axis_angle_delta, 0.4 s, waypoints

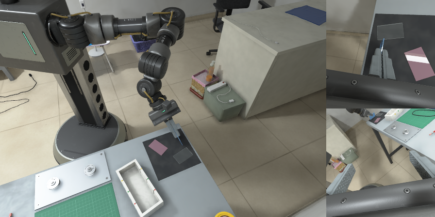R 471 -27 222, -18 90 -39, 98 11 -17, 110. L 290 704 46, 39 56 -73, 54 -78 -31, 1. Camera 710 746 648, -66 -14 -74, -21 98 -1

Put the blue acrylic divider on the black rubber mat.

right position: 0.0 0.0 0.0
left position: 0.1 0.0 -0.6; rotation: -0.40 0.84 0.37 1.3; gripper: 2.0
